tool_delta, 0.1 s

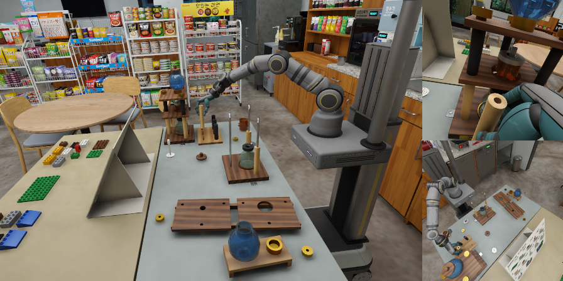R -76 477 1242, -16 87 -47, -95 0 33, 15, tips 12 25 104, 18 53 106, 3 52 105. Base. Camera 615, -2 46 89, 100 5 0

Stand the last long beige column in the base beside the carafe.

R539483475506500489485t502507498i500495498m500498499 B500500500
